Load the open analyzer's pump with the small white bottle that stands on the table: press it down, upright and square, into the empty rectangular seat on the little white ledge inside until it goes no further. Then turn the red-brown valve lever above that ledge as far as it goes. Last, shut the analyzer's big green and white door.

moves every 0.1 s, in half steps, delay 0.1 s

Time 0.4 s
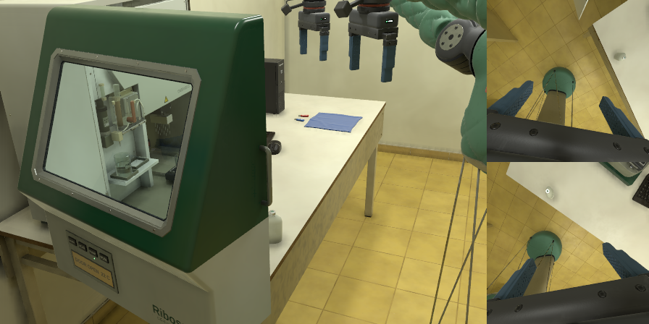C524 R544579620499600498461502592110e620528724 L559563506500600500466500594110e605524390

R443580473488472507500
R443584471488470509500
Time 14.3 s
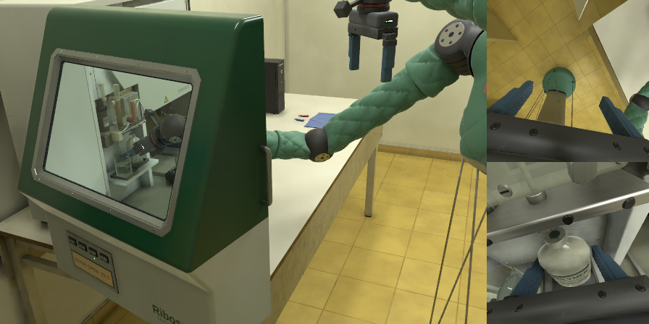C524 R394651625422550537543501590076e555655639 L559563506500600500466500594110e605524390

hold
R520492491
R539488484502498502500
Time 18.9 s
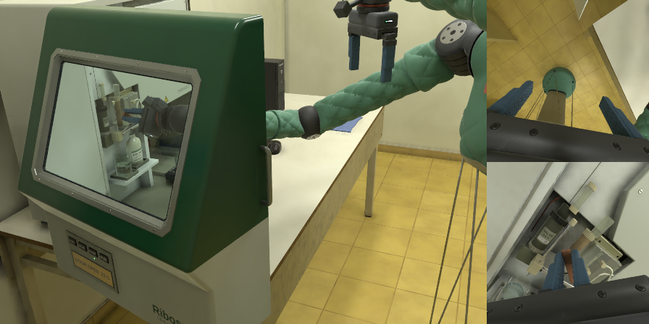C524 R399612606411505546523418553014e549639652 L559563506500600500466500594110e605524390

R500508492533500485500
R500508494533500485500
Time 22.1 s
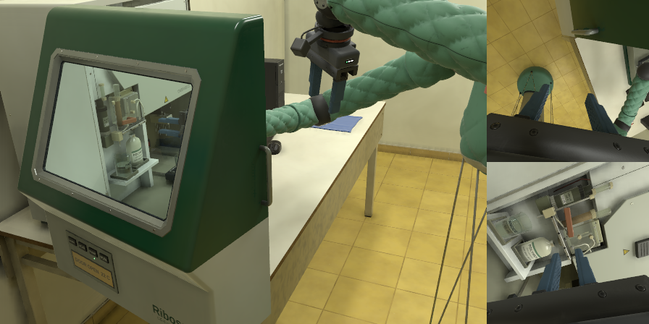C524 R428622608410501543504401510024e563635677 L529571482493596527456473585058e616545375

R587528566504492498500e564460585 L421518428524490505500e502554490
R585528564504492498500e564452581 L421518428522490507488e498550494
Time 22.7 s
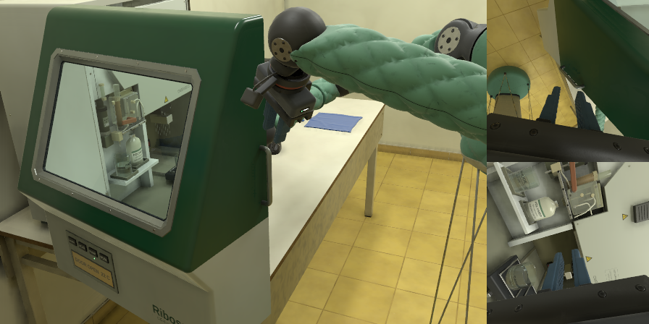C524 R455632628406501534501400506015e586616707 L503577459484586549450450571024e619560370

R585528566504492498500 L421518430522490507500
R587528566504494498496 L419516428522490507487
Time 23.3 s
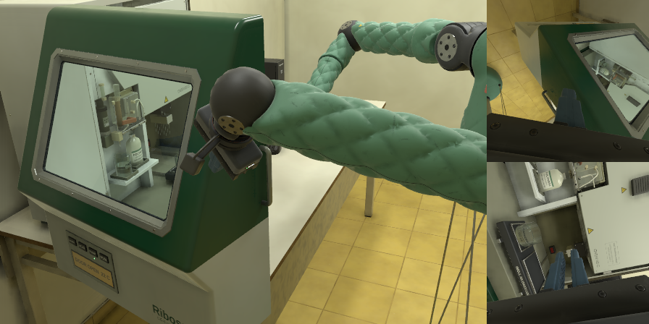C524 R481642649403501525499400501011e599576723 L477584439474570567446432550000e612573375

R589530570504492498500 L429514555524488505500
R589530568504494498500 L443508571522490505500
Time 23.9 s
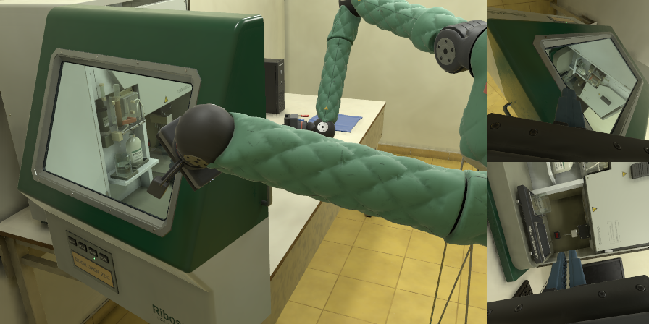C524 R508652670401502517497400497007e599546721 L460588453465555576446422532000e602581384

R579526558504494498500 L508498510
R568524549504494498500
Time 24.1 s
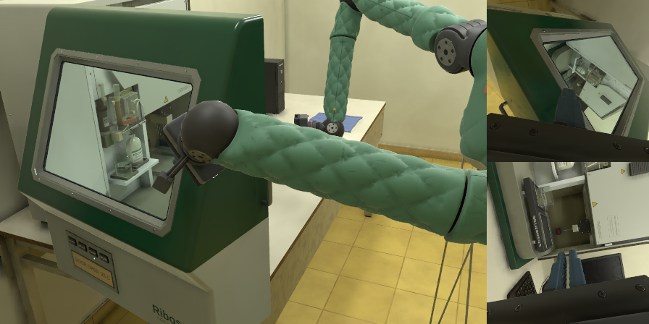C524 R517656677401503514497400496007e599542720 L462588456465555576446422531000e602582383

R548518536
R533510526502498500500
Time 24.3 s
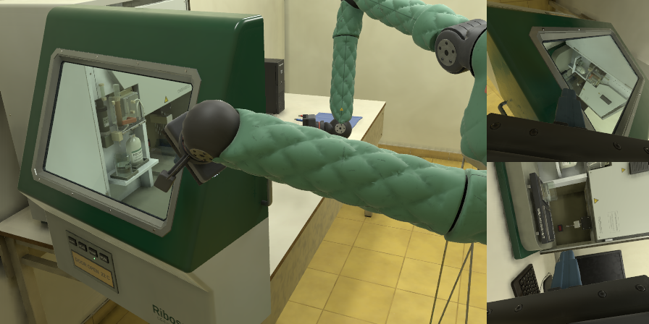C524 R524658682401503512496400494000e599540720 L462588457464555576446422531000e602582384

R517502513 L504496500
hold
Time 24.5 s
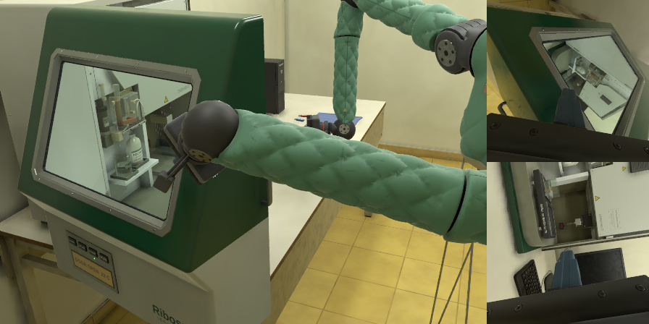C524 R528660685401503511496400494000e599540720 L461588457465555576446422531000e602582384

R504496498
hold
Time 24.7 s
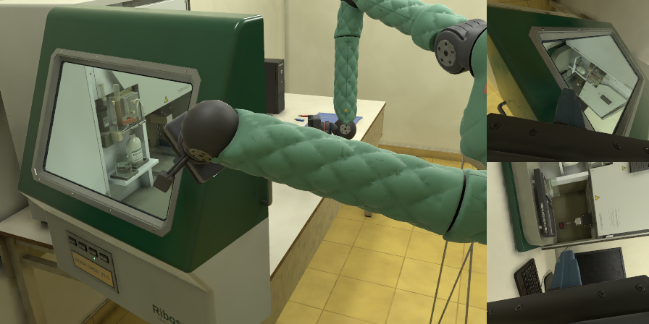C524 R528660686401503510496400493000e599540720 L461588457465555576446422531000e602582384

hold
hold
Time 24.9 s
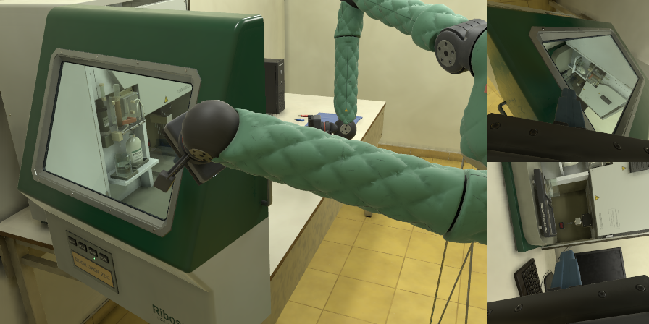C524 R528660685401503511496400493000e599540720 L461588457465555576446422531000e602582384

L504496498
R502498500 L506494496
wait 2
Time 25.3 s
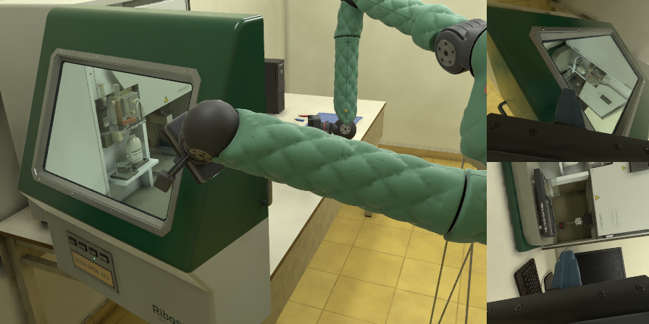C524 R528660686401503511496400493000e599540720 L462587457465555576446422531000e602582383

R502496498
hold
L508496502
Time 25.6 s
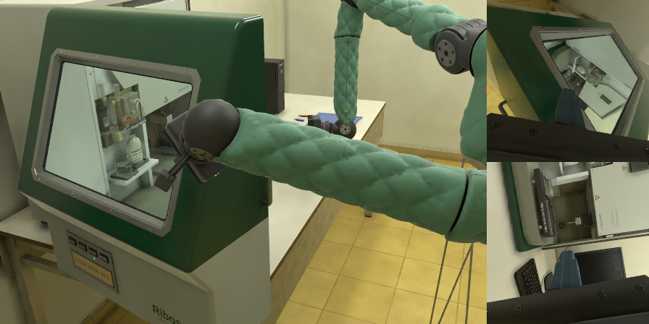C524 R528660685401503511496400493000e599540720 L462587457465555576446422531000e602581383

L522496511
L537496520
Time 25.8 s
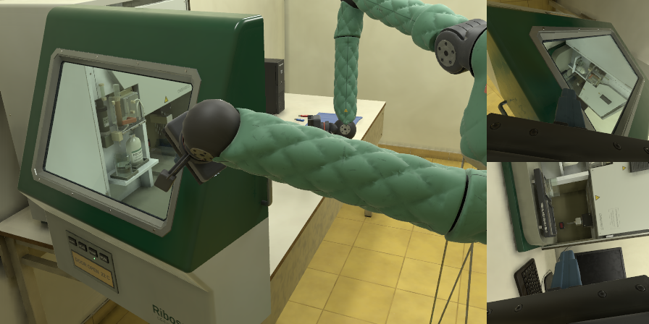C524 R528660685401503511496400493000e599540720 L462587457465555576446422531000e603582383

L553496530500502500500
L564496539500504500500e519502485
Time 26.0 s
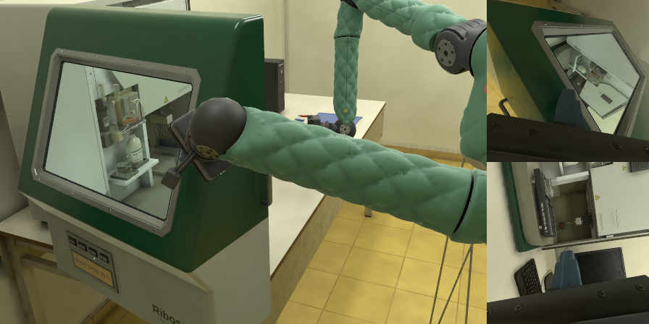C524 R528661685401503511496400493000e599540720 L465587459465555576446422531000e605582381

L576498552500506500500e523504483
L583498560502506500500e523506483
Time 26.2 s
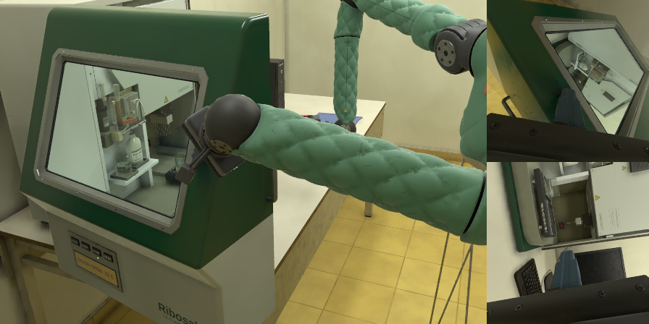C524 R528660685401503511496400493000e599540720 L471587463465555576446422532000e608582379

L589498570502506500500
L590498578500508500500
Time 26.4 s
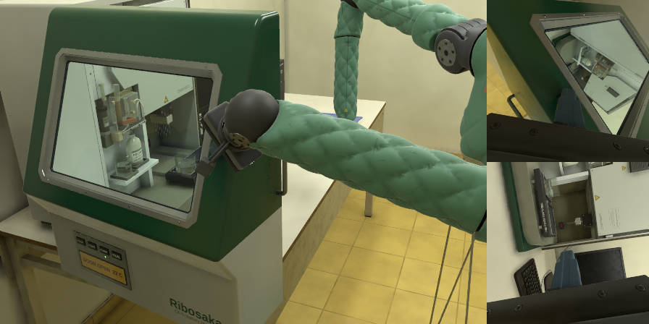C524 R528660685401503511496400493000e599540720 L479587469467555577447422533000e612582376

L586498582500508500500
L584498584500508498500e502498498
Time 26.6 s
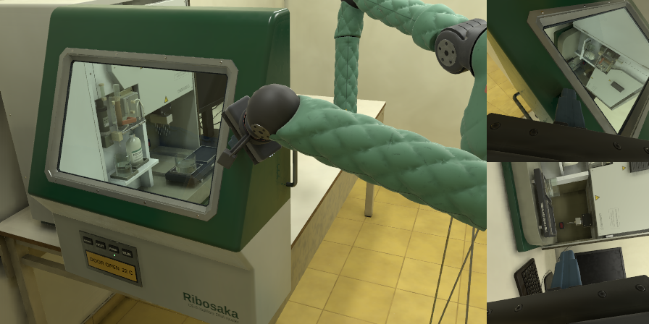C524 R528660685401503511496400493000e599540720 L489587477468554578448421534000e615582374

L580498586500506498500e496494502
L576496588500506500500e488494507
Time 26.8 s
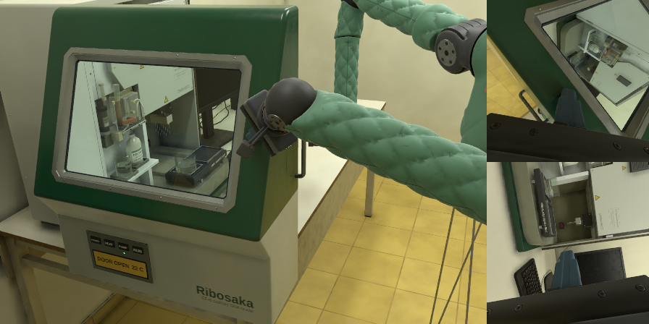C524 R528660686401503511496400493000e599540720 L497587487470555578449422535000e616582373

L572496591500508500500e479500515
L570496595500508500500e473498519
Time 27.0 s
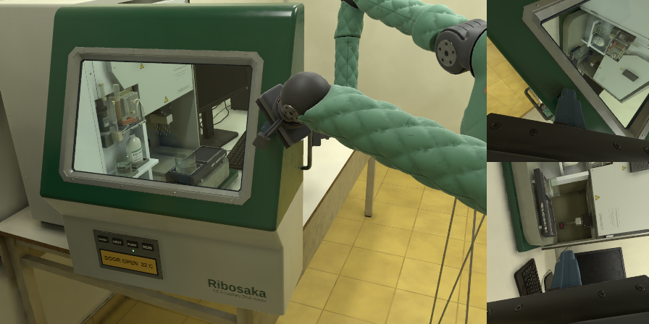C524 R528660685401503511496400493000e599540720 L505588496472555579449422536000e616580372

L567496601502508500500e467492522
L563500601502506500500
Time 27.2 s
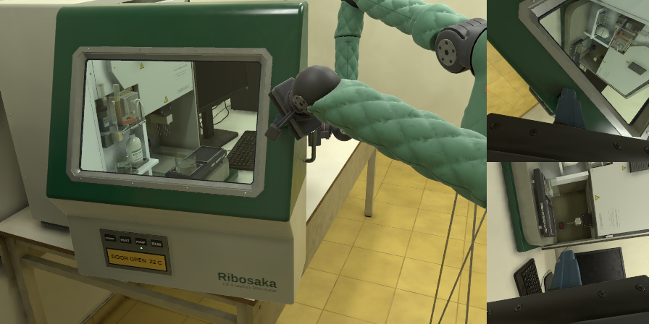C524 R528660685401503511496400493000e599540720 L512587506474555579450422538000e614579374

L557496603500506500500
L553496605500508500500
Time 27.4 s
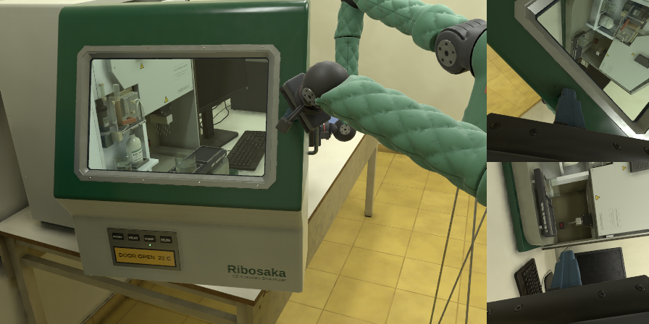C524 R528661686401503511496400494000e599540720 L518588517476554580451422538000e611578376

L549498606500508500500
L547498610e435482557
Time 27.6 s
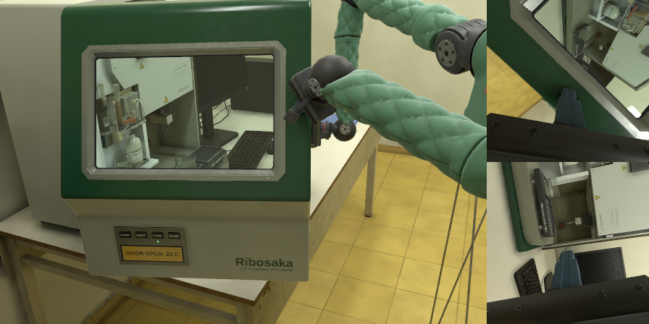C524 R528660686401503511496400493000e599540720 L523587528478555581452422540000e606576380

L541496608500502500500e435474561
L537494610e433474567
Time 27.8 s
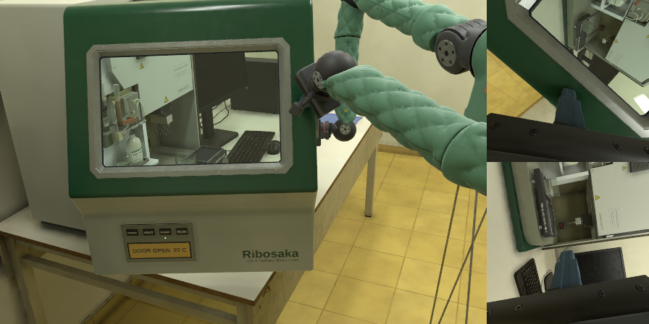C524 R528661685401503511496400493000e599540720 L528588539479555581453422541000e600574385

L531496612e428474577
Re498508500 L527498615e428478585
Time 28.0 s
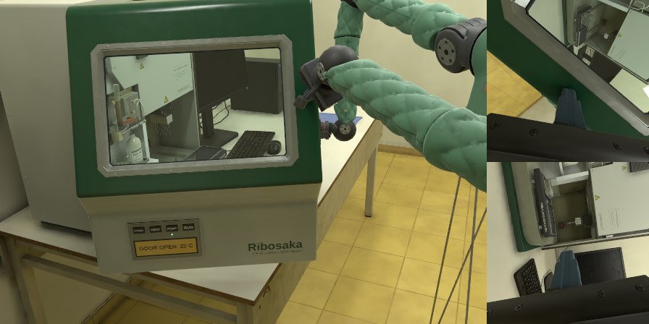C524 R528660686401503511496400493000e599540720 L531587551480555581453422541000e593570391

L523496615e428478595
L519498615e432484595
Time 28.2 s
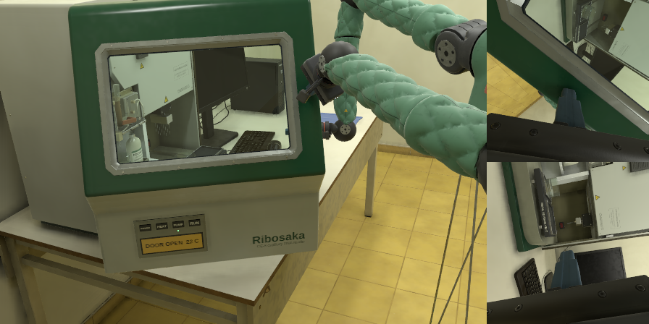C524 R528660686401503511496400494000e598540720 L534587563480555581453422541000e586567399

L513498615e433490605
L509496617e437490607
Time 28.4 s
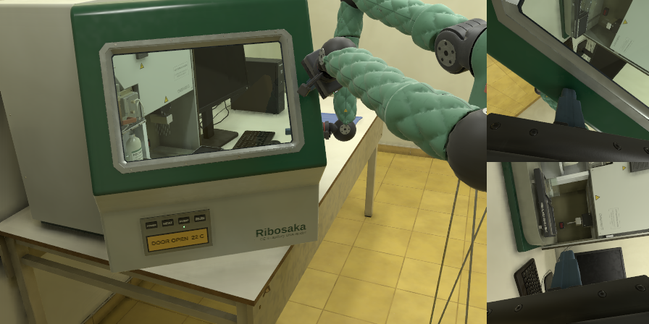C524 R528661686401503511496400494000e598540719 L536587575480555581453422541000e579565409

L505496616500498500500
L501496616
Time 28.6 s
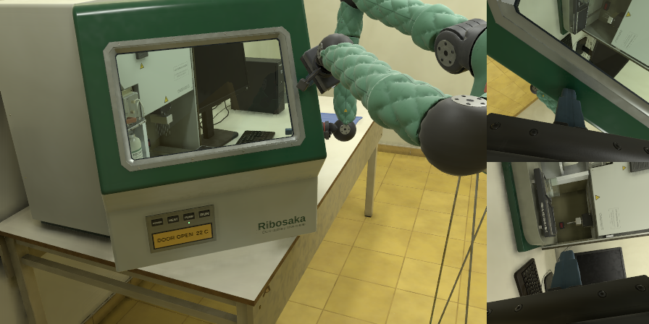C524 R528661686401503511496400494000e598540719 L536587588480555581453422541000e573563420

L495496612
L489496610
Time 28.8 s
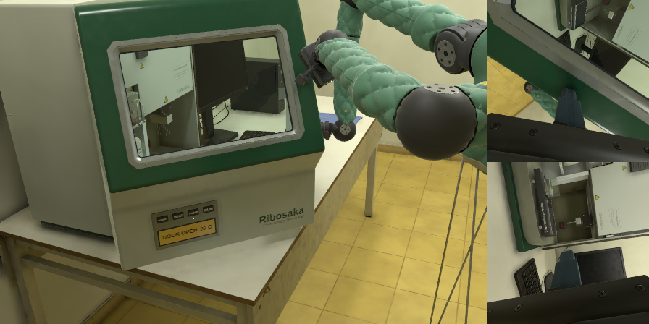C524 R528661686401503511496400494000e598540719 L536587600479555581452422541000e568562431

L485498609e465500614
L483498601502498502500
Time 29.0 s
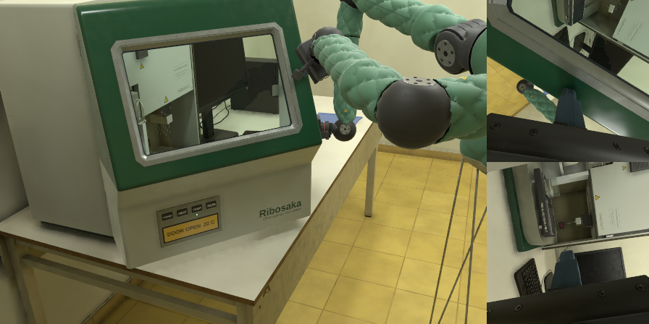C524 R528661686401503511496400494000e598540719 L534587612479555581452422541000e563562443

L482496589
L482492577
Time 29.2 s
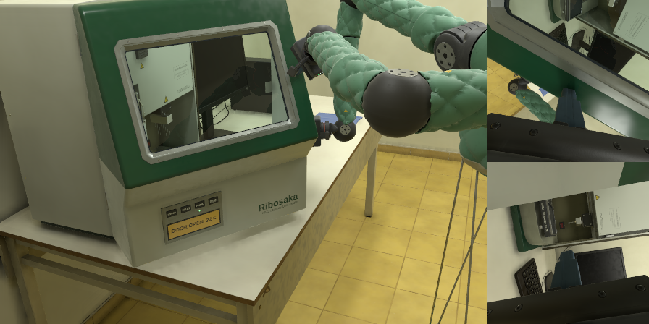C524 R528661686401503511496400494000e598540719 L532588624479555581452422540000e561561454

L483496567
L485496557
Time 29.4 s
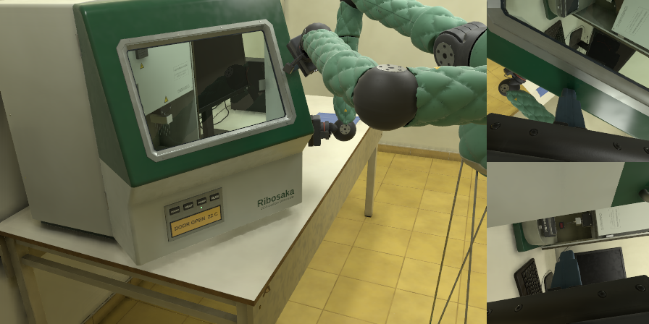C524 R528660686401503511496400494000e598539719 L530587632479555581452422540000e559561462

L486496545500498500500
L490496536
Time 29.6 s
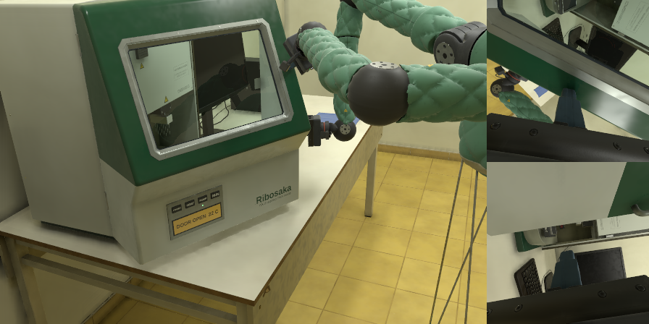C524 R528660686401503511496400494000e598539719 L528587639479555581452422540000e558562469

L493496526
L497496516
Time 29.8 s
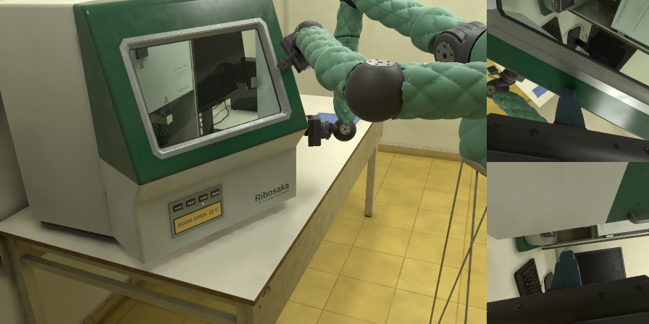C524 R528660686401503511496400494000e598539719 L526587643478555581452422540000e557561473

hold
hold
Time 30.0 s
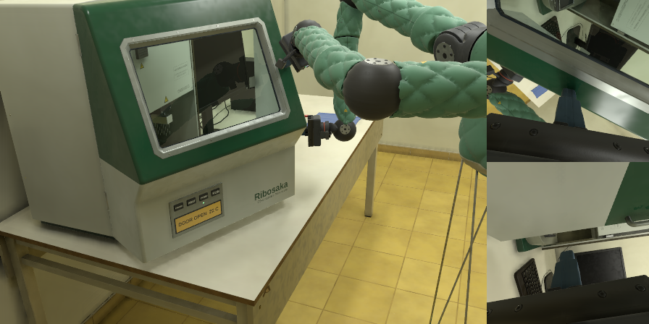C524 R528661686401503511496400494000e598539719 L526587645478555581452422540000e557562475

hold
hold
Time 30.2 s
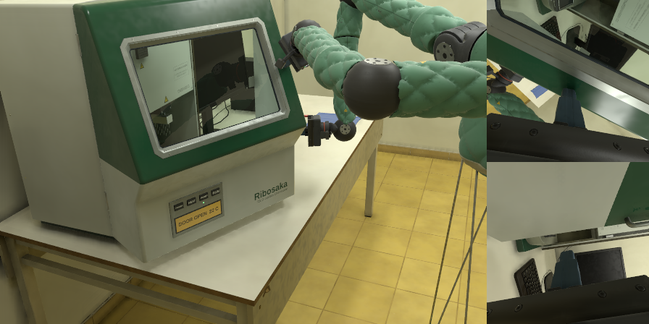C524 R528660685401503511496400493000e598539719 L526587645478555581452422540000e557562476

R517504477496502500500 L509484480
R532514451490506500500 L514472459500500500515
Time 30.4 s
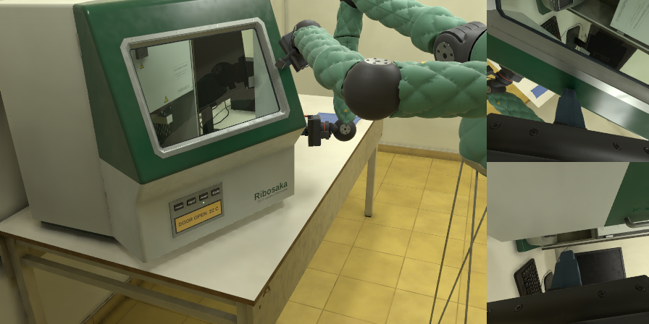C524 R528660685401503511496400493000e598539719 L526587645478555581452422540000e557562476

R549522426484510501500 L515464431
R556526413480512501500 L518466417500500500538
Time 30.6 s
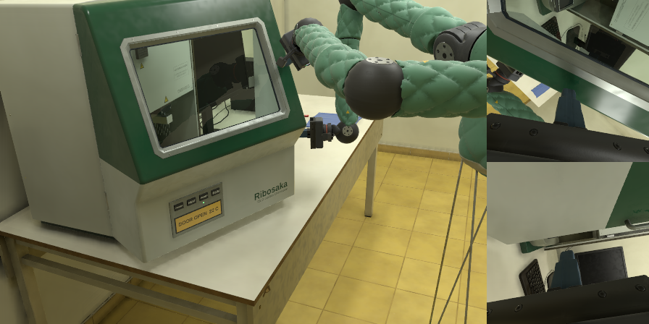C524 R531662681401504512496400497000e599543720 L526585642478555581452422540000e558560471

R560530405478512501500 L514468407
R558532405478512501500 L512474404500502500530
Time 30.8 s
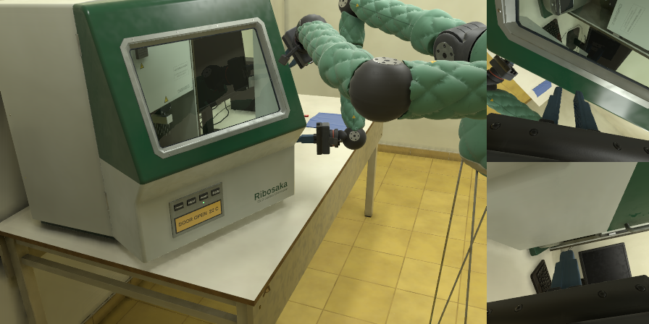C524 R536665672401505517496400504000e600551722 L528582633478555581452422540032e559559463

R550534408478512501500 L508478404
R534532413480512501500 L508480406500500500526e522500421
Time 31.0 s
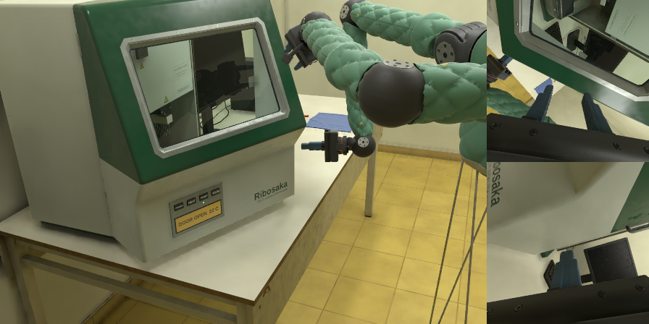C524 R542668662402506521497401512000e601563724 L529579623478554581452422540059e561558454

R512530418480512499500 L510480406
R492530422480512499500 L510480406500500500520
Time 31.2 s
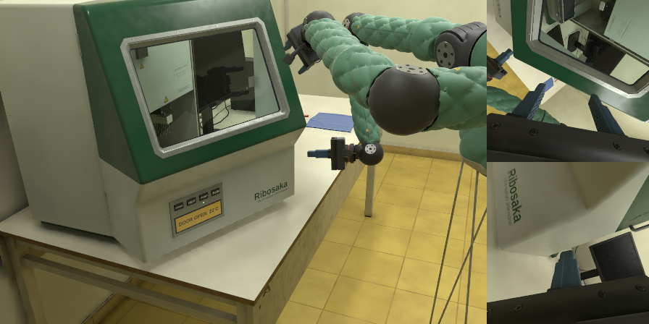C524 R546672653403507525498402520000e603576725 L530577613478554581452422539083e563558445

R467530424480512501500 L510480414
R449532428480512501500 L509484426500502500507
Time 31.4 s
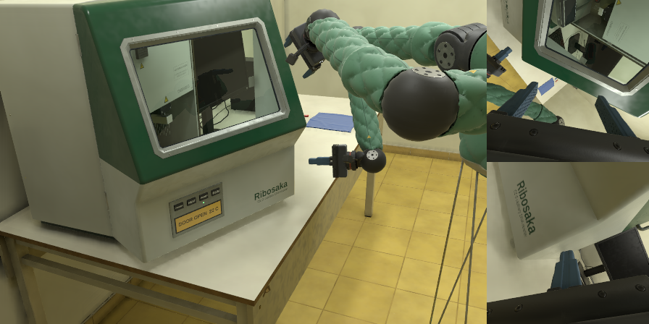C524 R545676645405510528498404527000e604588724 L530575603478554581452422539103e567558435

R431532431478514501500 L506486446
R421530436478512501500 L506490466
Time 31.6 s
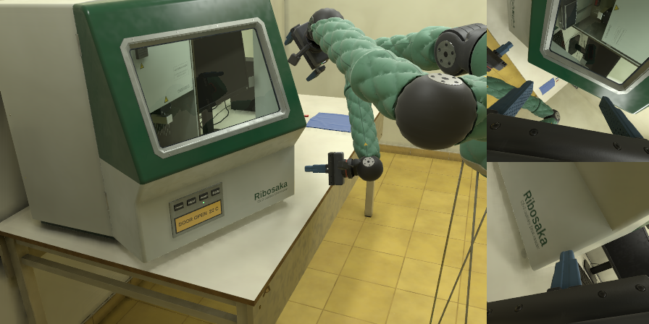C524 R540679637406512532500406534000e604601722 L531574595478554581452421539110e569559428

R417528440480512499500 L505494484
R422524452484510499500
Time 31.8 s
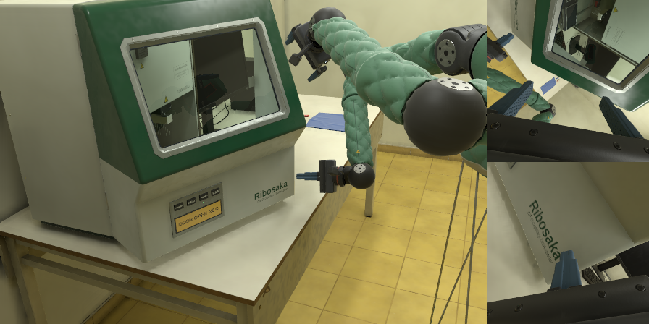C524 R531683630408514536502409542000e604613718 L531573591478554581452421540110e571559425

R435514477488506499500
R450504502
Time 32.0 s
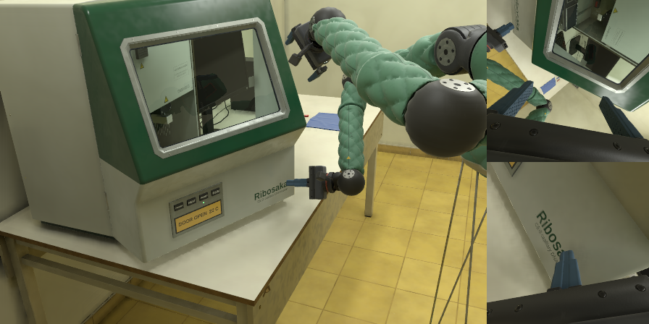C524 R523686625409517539504412547000e603623714 L531573591478554581452422540110e571559424

R467498513
R479496511
